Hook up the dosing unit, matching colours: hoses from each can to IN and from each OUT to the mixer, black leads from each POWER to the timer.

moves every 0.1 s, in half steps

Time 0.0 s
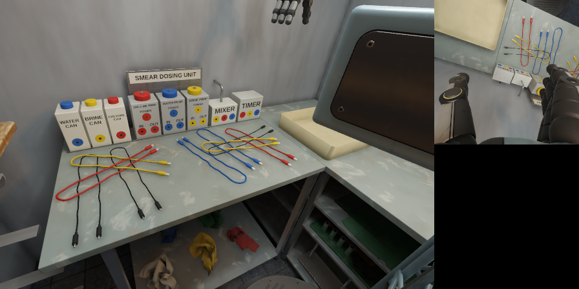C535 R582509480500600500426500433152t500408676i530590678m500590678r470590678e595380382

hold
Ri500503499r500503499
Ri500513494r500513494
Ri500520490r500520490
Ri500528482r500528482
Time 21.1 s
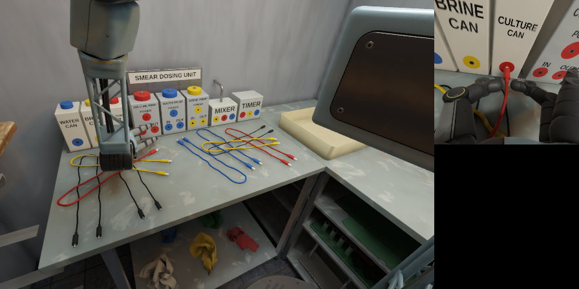C535 R414626424465538586589486542012t500481658i530621660m500517660r470625657e470491342

Rm500495500
Rt500504500m500495500
Rt500504500m500495500
Rm500494500
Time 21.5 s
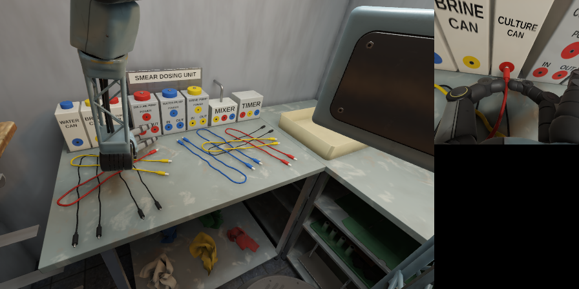C535 R415626424465538586589486542002t500486658i530625657m500512661r470625657e470491342

Rt500504500m500494499
Rt500502498m500494497
R499498504t500504498i500497502m500493496r500498501
R494498513i500496504r500497502
R492496519t500504498i500496504r500498502
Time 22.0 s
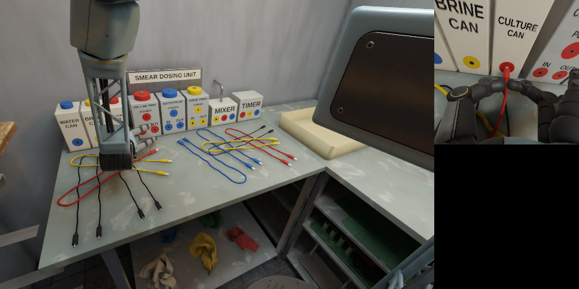C535 R414626424465538586589486542001t500486658i530622659m500511661r470622659e470491342

R491494524i500496503m500492496r500496503
R490494528t500505498i500498501m500491496r500495504
R490496528m500490496r500496503
R488496526t500506498i500503497m500489496r500497502
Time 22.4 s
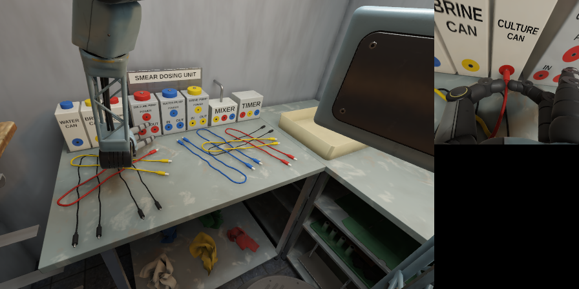C535 R413626425465538586589486543003t500486657i530615665m500512660r470618662e470491343

hold
R497500518t500507497i500505496m500488495r500497502
R500502508
R501502502t500508497i500504497m500486494r500498502
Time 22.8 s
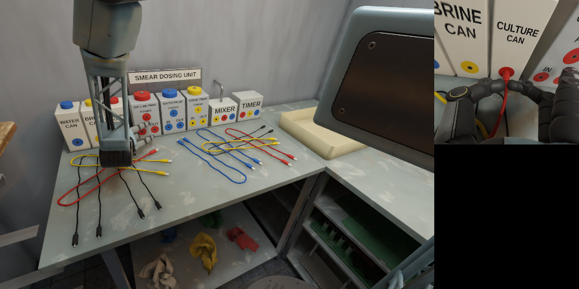C535 R413625426465537586589486542002t500486657i530615665m500511660r470615664e470491344

hold
Rt500509496m500485493
hold
Rt500510495m500484491r500498501
Rm500485492r500499501
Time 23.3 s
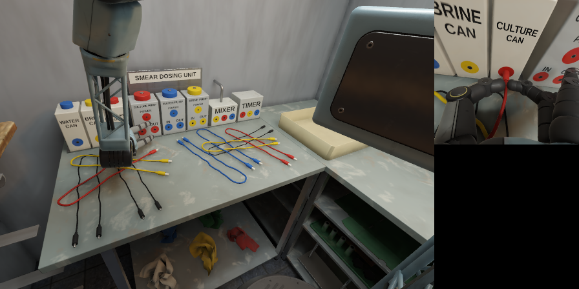C535 R413625426465537586589486542002t500485658i530618663m500511660r470613666e470491344

R501502502t500504497i500502498m500493495r500503497
Rt500496499i500505495m500504498r500509493
Rt500492501i500505496m500510500r500511491
R502502501t500491501i500509492m500511501
R501498498m500508501
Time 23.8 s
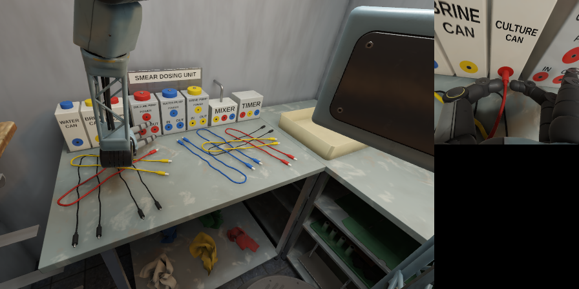C535 R414626427465538586590486542015t500480658i530620661m500518660r470623658e470491344

R502492492t500497500i500505496m500503500
R504478485500502500500
R508468479496510499500
R516462475493522496500
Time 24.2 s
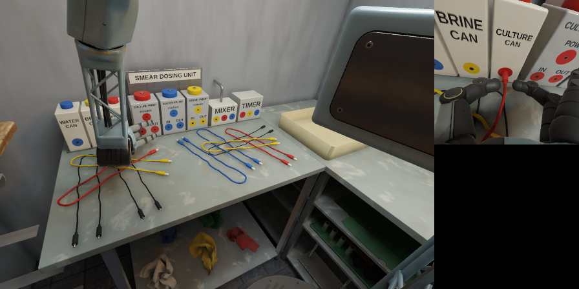C535 R415622424468539587591486540021t500477658i530625657m500521660r470624657e469485343

R520464475489532495500
R524474474483542495500
R526486476478548496500
R528492477478552498500
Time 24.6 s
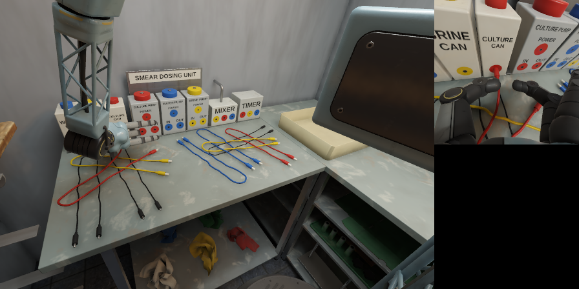C535 R420616418494549587598486514021t500477658i530625657m500521660r470624657e470476345

R530498477478554498500
R529500479477552500500
R531504480476552503500
R531506480477552506500
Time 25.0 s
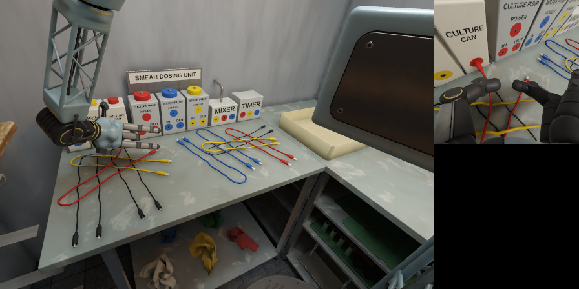C535 R427616413525562574597487478021t500477658i530625657m500521660r470624657e474476354

R531510480479550506500
R533516480482544505500
R532520482486534504500
R525522486491522504500
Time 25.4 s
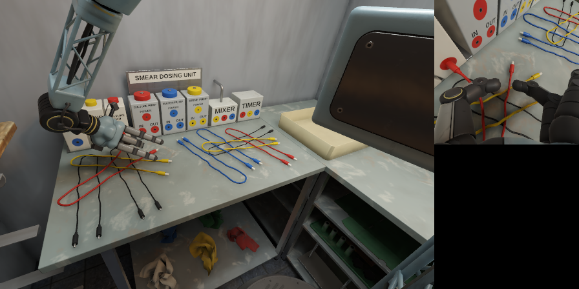C535 R435619408543572555586486451021t500477658i530625657m500521660r470624657e478480362

R517522491495510503500
R509516496498504501500
hold
R502502501
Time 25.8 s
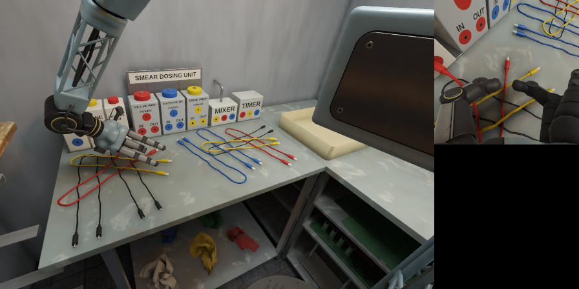C535 R437623407545574551584486447021t500477658i530625657m500521660r470624657e479481364

hold
R500500500
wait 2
R514512517497504503500
R526524533496510507500
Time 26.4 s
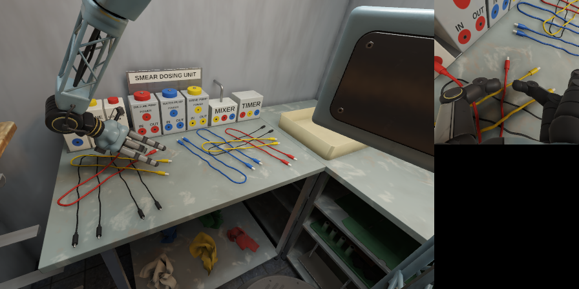C535 R438624408544575550583486446021t500477658i530625657m500521660r470624657e479482365

R533534543493512508500
R532536541493510508500
R522534525496506505500e515518519
R511532512497502503500e503522503
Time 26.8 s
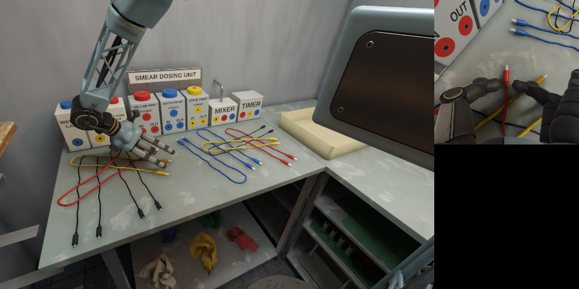C535 R444631415544579543579489440021t500477658i530625657m500521660r470624657e484486372

R505526504e500522500
R504520501
R502512501
R501508498500500500500
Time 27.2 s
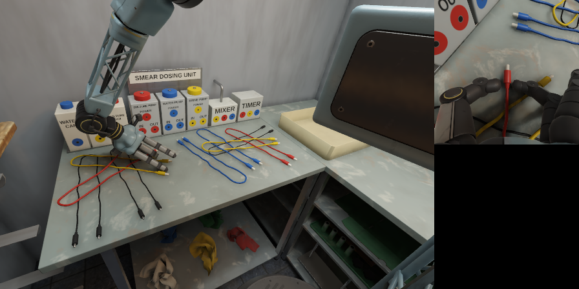C535 R445635416543579543580489440020t500477657i530625657m500521660r470624657e484489372

Rt500500501
hold
Rt500499502
hold
Rt500500502m500498500
Rt500504501m500495500
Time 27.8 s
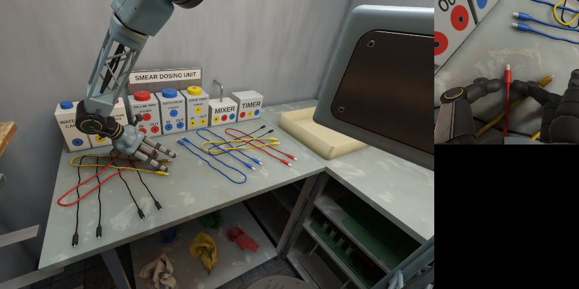C535 R444636416543579543579490440019t500478657i530625657m500521660r470624657e484489372

hold
Rm500495500
Rt500503501m500495500
Rm500495500
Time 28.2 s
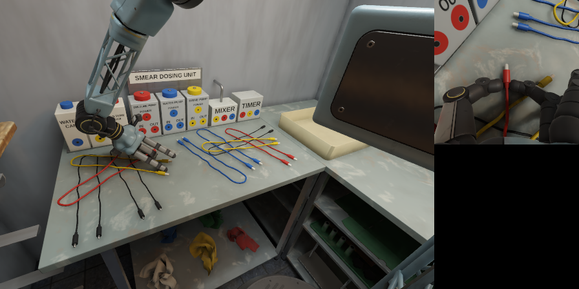C535 R444636416543579543579489440010t500482657i530625657m500515660r470624657e484489372

Rt500503501m500495500
Rt500499500m500499499
Rt500500499i500496504m500497497r500496504
Ri500493506r500493506
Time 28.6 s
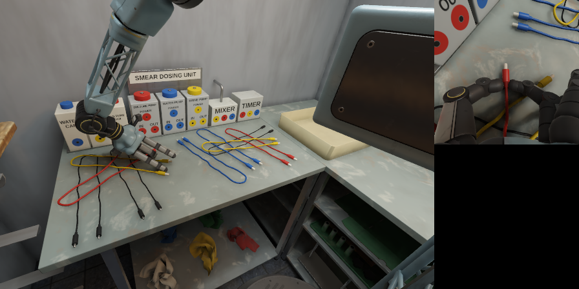C535 R444636416543579543579489440008t500482657i530625657m500513660r470624657e484489372

Rt500502500i500493506m500496498r500493506
Ri500493506r500493506
Ri500493505m500497499r500492506
hold
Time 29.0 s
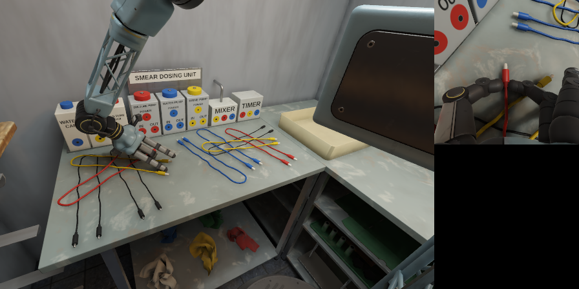C535 R444636416543579543579489440008t500481657i530616664m500513660r470621661e484489372

R502506499
R502504501t500504499i500496502m500493497r500492506
R502488501t500512494i500496502m500482489
R502470501502498501500t500519488i500494503m500471479r500492506
